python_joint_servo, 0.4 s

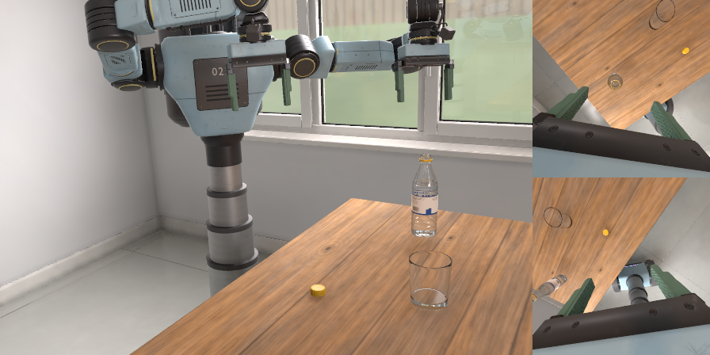R joints 110 6 -89 83 -76 93 -104, 433 42 1152, 9 1 -100, 3 -100 -1, 99. L joints 147 96 -123 118 95 -103 22, 326 464 1118, 19 -5 -98, -5 -100 4, 110. Torso joints 316. Camera 1469 -148 1295, -94 17 -28, 20 98 -6
right.servo_j([1.912, 0.107, -1.558, 1.448, -1.321, 1.627, -1.815])
right.gripper.move(0.099)
left.servo_j([2.568, 1.675, -2.141, 2.061, 1.655, -1.790, 0.382])
left.gripper.move(0.110)
torso.move(0.316)

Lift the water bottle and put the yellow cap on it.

right.servo_j([1.861, 0.092, -1.641, 1.529, -1.535, 1.463, -1.776])
right.gripper.move(0.089)
left.servo_j([2.568, 1.991, -2.058, 2.210, 1.524, -1.660, 0.188])
